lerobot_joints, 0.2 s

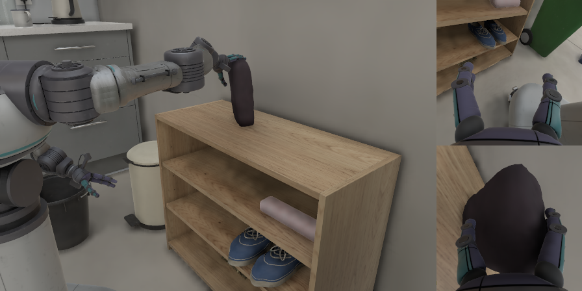R joints 93 45 89 54 39 48 -96, 561 -409 794, 77 -48 -43, 13 -55 82, 83, tips 0 -50 96, 8 49 97, -8 50 96. L joints 74 11 42 80 50 -29 -60, 270 -71 513, -10 -90 -42, -98 3 18, 83, tips 0 50 96, 8 -49 97, -8 -49 97. Torso joints 66. Camera -496 -503 978, 91 13 -38, 13 -99 -2
{"right_j1.pos": 93.3, "right_j2.pos": 45.1, "right_j3.pos": 89.2, "right_j4.pos": 53.8, "right_j5.pos": 39.4, "right_j6.pos": 48.4, "right_j7.pos": -96.0, "right_grip.pos": 100, "right_thumb_x.pos": 0.0, "right_thumb_y.pos": -50.2, "right_thumb_z.pos": 95.8, "right_index_x.pos": 7.6, "right_index_y.pos": 49.4, "right_index_z.pos": 96.8, "right_middle_x.pos": -7.6, "right_middle_y.pos": 50.2, "right_middle_z.pos": 96.4, "left_j1.pos": 74.1, "left_j2.pos": 10.6, "left_j3.pos": 41.8, "left_j4.pos": 79.7, "left_j5.pos": 50.5, "left_j6.pos": -28.9, "left_j7.pos": -60.4, "left_grip.pos": 100, "left_thumb_x.pos": 0.0, "left_thumb_y.pos": 50.0, "left_thumb_z.pos": 96.0, "left_index_x.pos": 7.6, "left_index_y.pos": -49.4, "left_index_z.pos": 96.7, "left_middle_x.pos": -7.6, "left_middle_y.pos": -49.4, "left_middle_z.pos": 96.7, "t1.pos": 65.8}

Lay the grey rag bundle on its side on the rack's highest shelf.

{"right_j1.pos": 90.8, "right_j2.pos": 46.4, "right_j3.pos": 89.8, "right_j4.pos": 63.3, "right_j5.pos": 26.7, "right_j6.pos": 53.9, "right_j7.pos": -87.8, "right_grip.pos": 100, "right_thumb_x.pos": 0.0, "right_thumb_y.pos": -50.1, "right_thumb_z.pos": 95.8, "right_index_x.pos": 7.6, "right_index_y.pos": 49.3, "right_index_z.pos": 96.9, "right_middle_x.pos": -7.6, "right_middle_y.pos": 48.9, "right_middle_z.pos": 97.0, "left_j1.pos": 74.1, "left_j2.pos": 10.6, "left_j3.pos": 41.8, "left_j4.pos": 79.8, "left_j5.pos": 50.5, "left_j6.pos": -28.9, "left_j7.pos": -60.4, "left_grip.pos": 100, "left_thumb_x.pos": 0.0, "left_thumb_y.pos": 50.0, "left_thumb_z.pos": 96.0, "left_index_x.pos": 7.6, "left_index_y.pos": -49.4, "left_index_z.pos": 96.7, "left_middle_x.pos": -7.6, "left_middle_y.pos": -49.4, "left_middle_z.pos": 96.7, "t1.pos": 65.5}
